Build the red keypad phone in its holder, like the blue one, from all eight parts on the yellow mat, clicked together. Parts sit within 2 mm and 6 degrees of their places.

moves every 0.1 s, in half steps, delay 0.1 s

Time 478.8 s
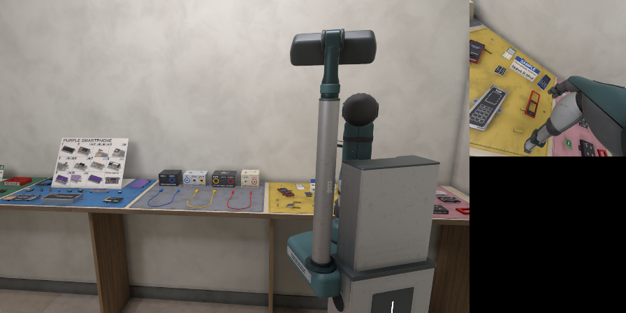C512 R625594586499600500535500594096t515488623i521606624m504606625e590516478

hold
Rm500498500
Ri498500500m500481499
Ri496500500m500456485
Ri495500500m501444462
Rm502457456
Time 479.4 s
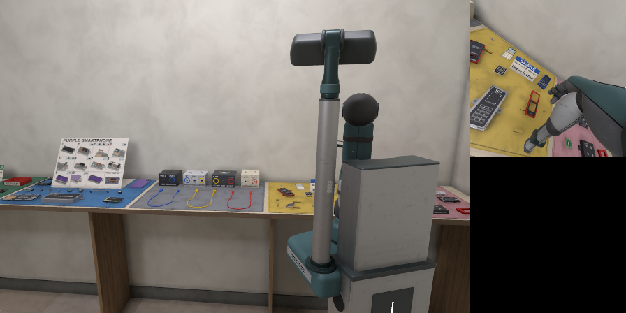C512 R625594586499600500535500594087t515488623i519605624m504574618e590516478

Ri498500500m502481467
Rm501495486
Rm501498493
Rm500500495
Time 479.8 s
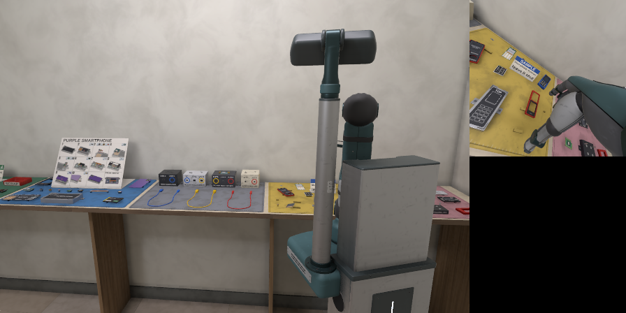C512 R625594586499600500535500594072t515488623i516605624m506544579e590516478

R500498500m500500496
R500490500e500490500
R500478500e500478500
R500468500e500466500
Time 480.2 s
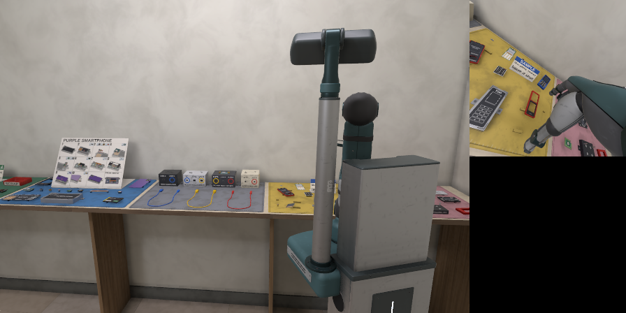C512 R625593586499600500535500594072t515488623i516605624m506544574e590515478

R500460500e500460500
R500450500e499456498
R500444500e499456498
R500450500e499456498
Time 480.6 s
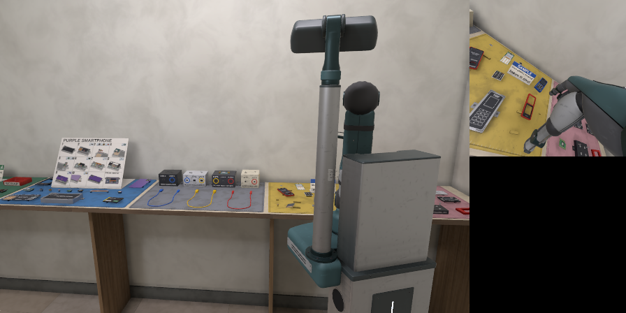C512 R625583586499600500535500594072t515488623i516605624m506543574e590508478

R500454500e500456500
R500456500e500456500
R500458500e500456500
R500458500e500456500
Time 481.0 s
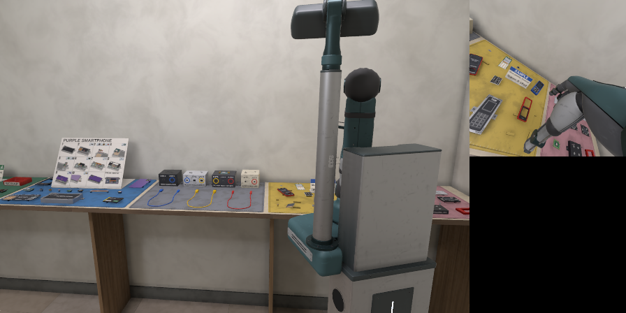C512 R625574586499600500535500594072t515488623i516605624m506543574e590499477

R500456500e500456500
R500456500e500456500
R500456500e500456500
R500458500e501456502
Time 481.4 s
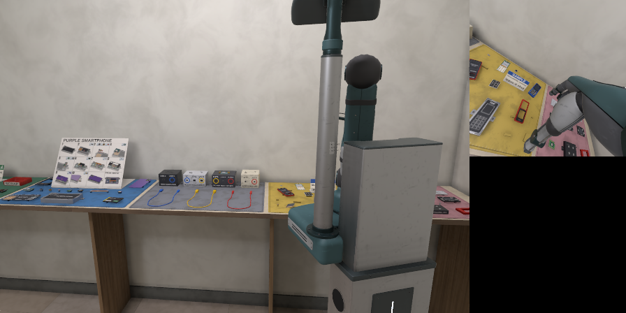C512 R625565586499600500535500594072t515488623i516605624m506543574e590490477

R500458500e501456502
R500456500e500456500
R500456500e500456500
R500454500e500456500
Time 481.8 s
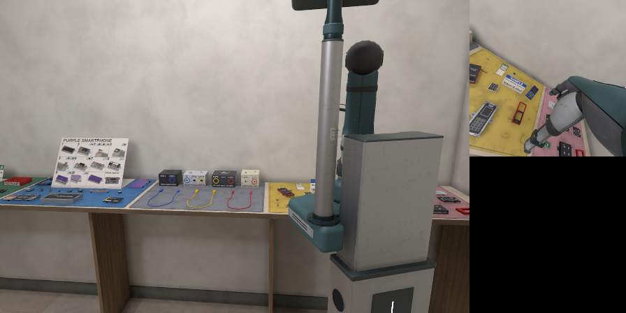C512 R625556586499600500535500594072t515488623i516605624m506543574e590480478

R500458500e501456502
R500456500e500456500
R500456500e500456500
R500456500e500456500
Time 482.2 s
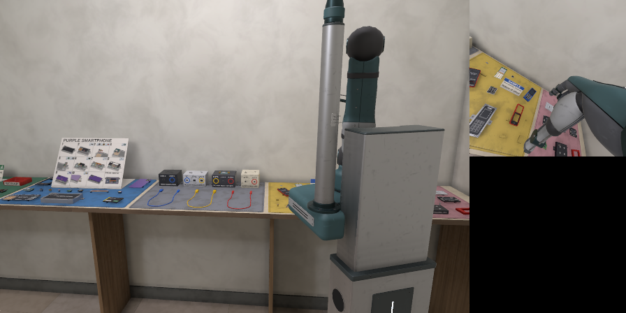C512 R625547586499600500535500594072t515488623i516605624m506543574e590471478

R500460500e501456502
R500468500e501456504
R501476502e501464504
R500488500e501480502
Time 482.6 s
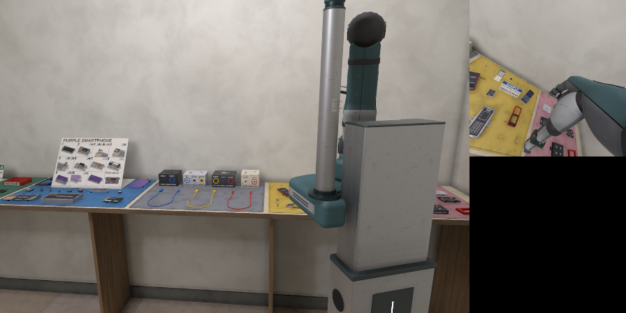C512 R625539586499600500535500594072t515488623i516605624m506543574e590462478

R500496500
hold
hold
hold
R503520510494500502500t500507501i499494501
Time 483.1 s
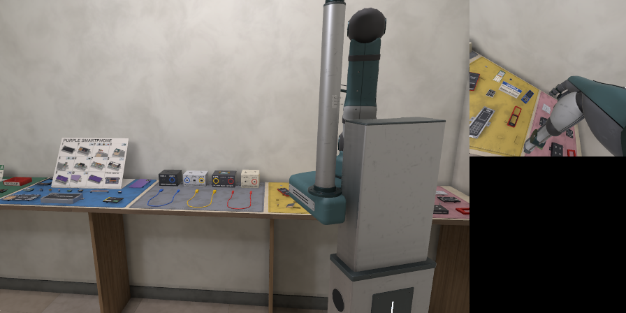C512 R625538586499600500535500594072t515488623i516605624m506543574e590460478

R504544522490498503500t500512501i499489501
R506570538485498506500t500513501i500487501
R508586545481498507500t500511498i500487494
R508598550477498508500t500511492i500487487
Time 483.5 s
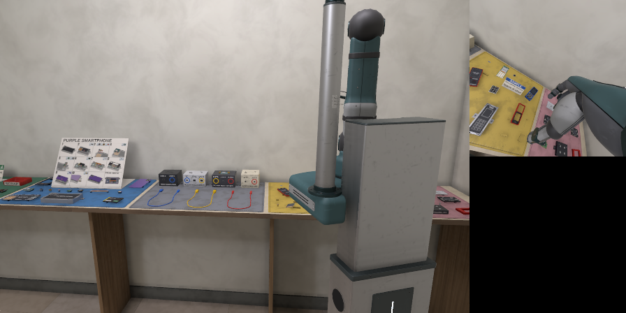C512 R626548591496600492534509594053t515500624i515593625m506543574e594458488

R506602552477498508500t500513484i500489484
R506602552477496508500t501516493i501492501m500500499
R506602550477496506500t499500497i500500497m500500501
R506602550477498506500t499501497i500499499m500500501
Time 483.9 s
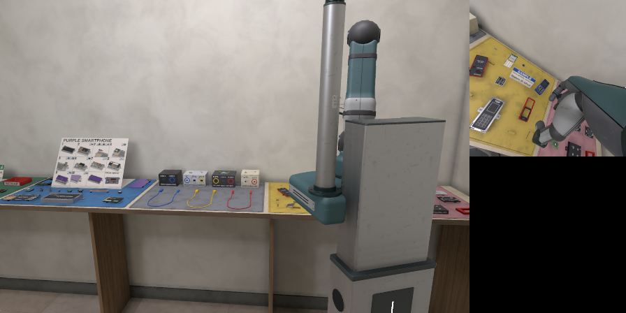C512 R627569601491596475531527591029t516517614i515579616m506543574e603461514

R506602550479498508500t500511493i502486491m500500498
R506598550479498506500t500499496i500500496m500500499
R505592546481498505500t501504500i501496498m500500499
R502580539483498505500t500493499i499508500m500500501
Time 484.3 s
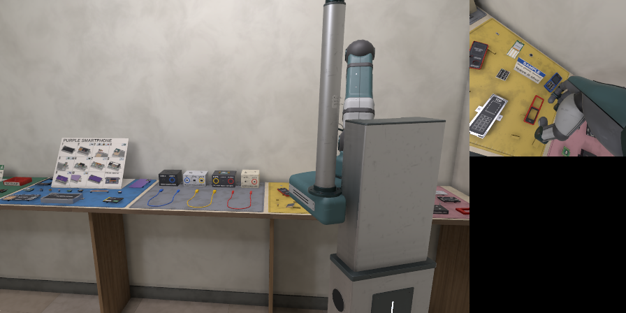C512 R628590610486590459528543586024t515520610i516573609m506543573e610472538

R502566531487498504500
R502546522490498503500
R502530514494500502500
R500514508
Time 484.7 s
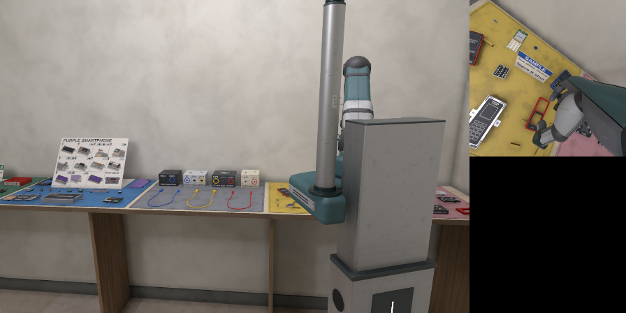C512 R629602616485585450525552582031t516515608i516579609m506543574e614484552

hold
hold
hold
hold
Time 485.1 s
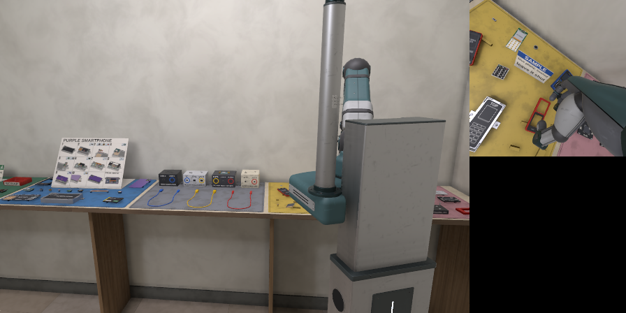C512 R629603617484585450526552581032t516515608i516579609m506543574e614486554

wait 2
R520502505502506499500
R544504509506514498500
R568508512508522498500
R583508514510528497500
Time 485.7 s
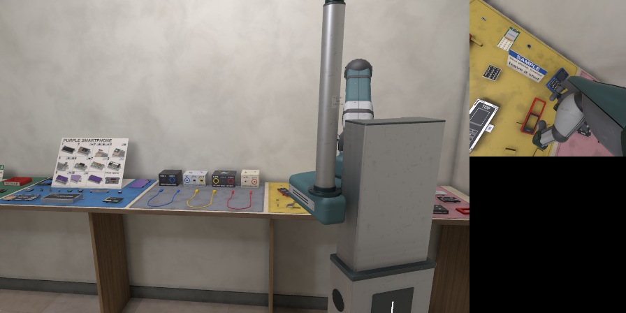C512 R634604618482587453531550581032t516515608i516579609m506543574e616486554

R591510512512530497500
R589508508512528497500
R580508503510524497500
R565506501508520498500
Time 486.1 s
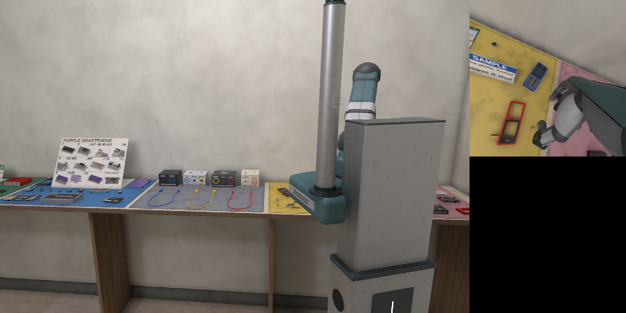C512 R652606621474590464548544576032t516515608i516579609m506543574e624490554

R548504501508514498500
R531502500506510498500
R516502498
R506500498
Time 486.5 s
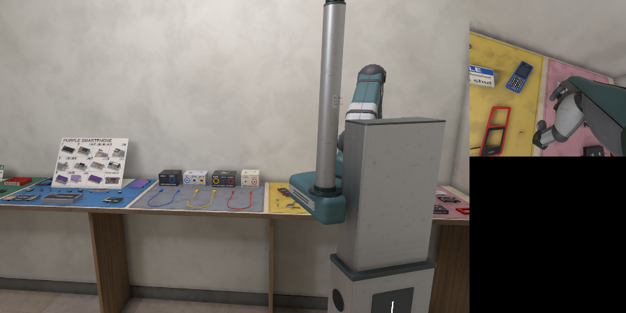C512 R660607621472592471556540573032t516515608i516579609m506543574e628491553

R502500499500500500500
hold
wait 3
R479500506500498500500
R456500514502494499500
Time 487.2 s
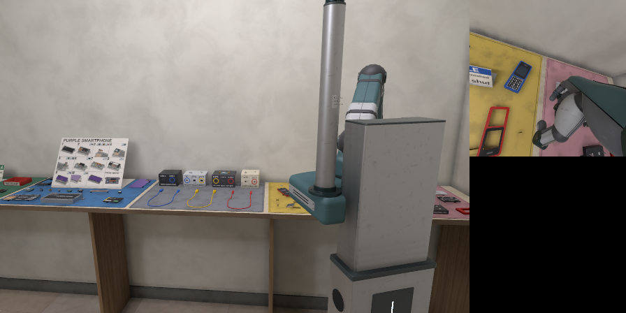C512 R661607621472592471556540573032t516515608i516579609m506543574e629491553

R431498521504490499500
R415498523504488499500
R404498522504488501500
R398500520504486501500
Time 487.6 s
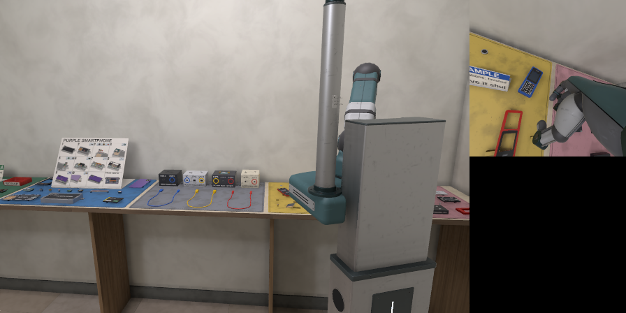C512 R651607624474592471552538576032t515515608i516579609m506543574e623490555

R395500517506486500500
R394498515506486500500
R393498509506486500500
R391498505504486501500
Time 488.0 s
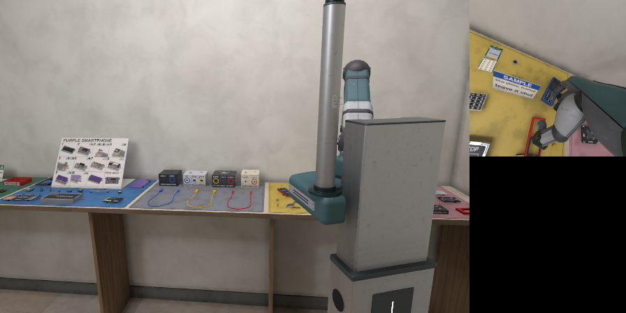C512 R628606628477593472543535583032t515515608i516579609m506543574e613487555

R391498503504486501500
R392498499505486503500
R392500493507486502500
R393498488507486502500
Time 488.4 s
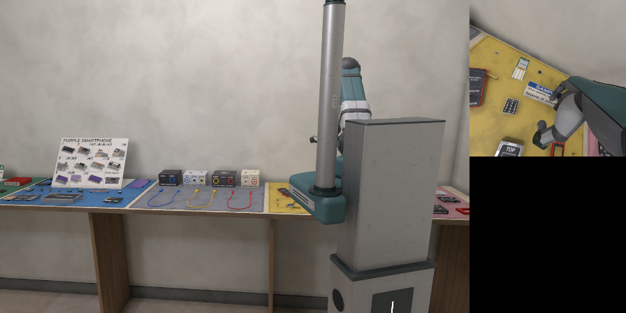C512 R609606629479594473535533588032t515515608i516579609m506543574e604484555

R398498485505486503500
R406500484503486503500
R423500484503490503500
R436500487503492503500
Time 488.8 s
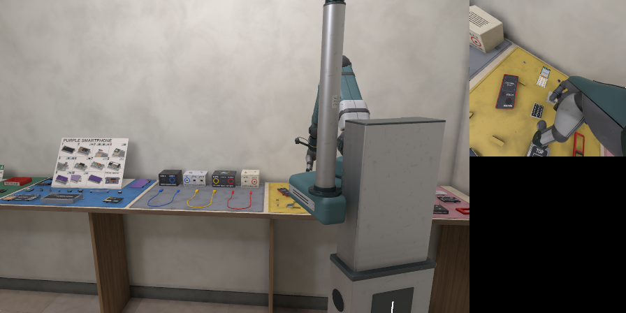C512 R587606626481595475524529592032t515515608i516579609m506543574e595482553

R453498488502494501500
R468500490502494501500
R482500495
hold
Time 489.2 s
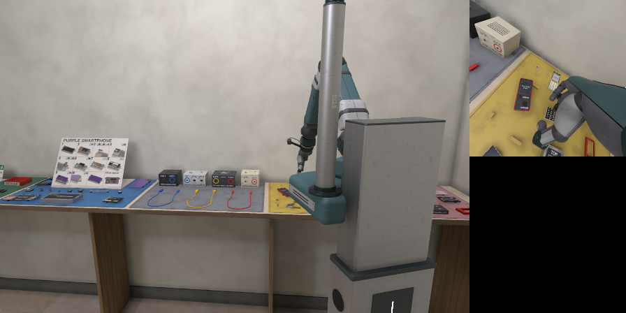C512 R577606624481595476520528594032t515515608i516579609m506543574e590481552

hold
hold
hold
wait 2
R516500491501498498500t500497503i500503504
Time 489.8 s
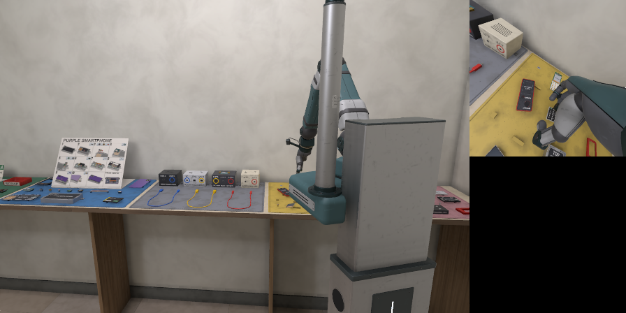C512 R576606624481595476519527594032t515515608i516579609m506543574e590481552

R534500482505496496500
R550498472509494493500t500497503
R559498465510492491500t500499502
R558500461508492492500
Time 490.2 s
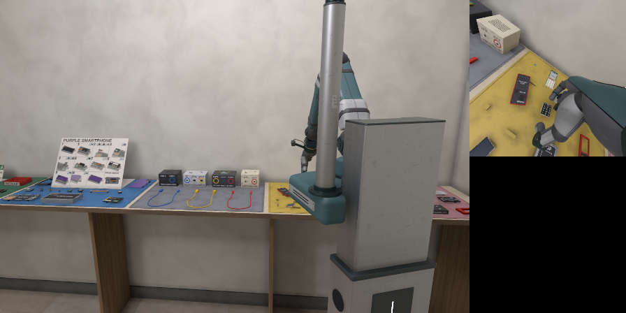C512 R583606620484597480517523596036t515511611i516582613m506543574e592479550

R554500464508492492500
R543498469506494492500
R533500476504494493500
R521500486
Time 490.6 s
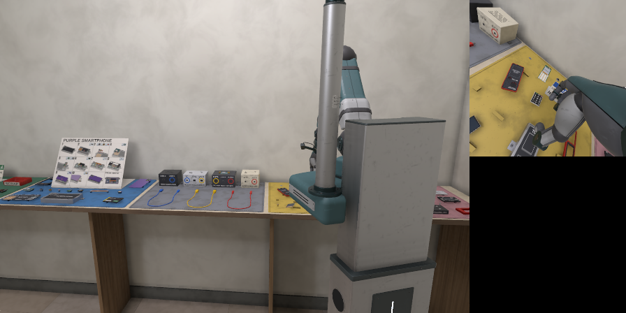C512 R592606613490598484513517598036t515511612i516582613m506543574e597475546

hold
hold
hold
B500500502
B500500508
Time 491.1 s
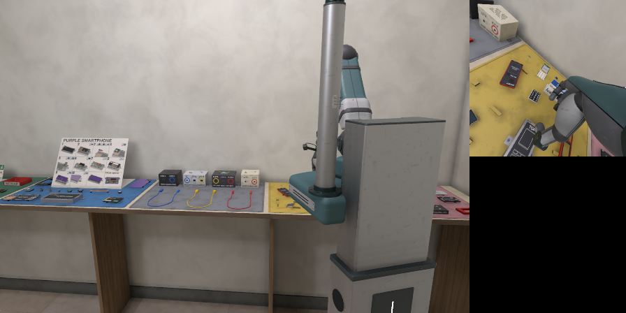C512 R595606612493599485512516598036t516512612i516582613m506543574e598475545

B500500518
B500500528
R498500499 B500500538
B500500546
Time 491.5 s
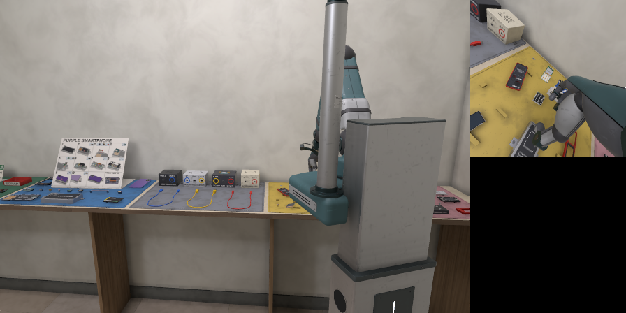C512 R589606611493599484508516598036t516512612i516582613m506543574e595475545

B500500554
R498500500 B500500561
B500500568
B500500574
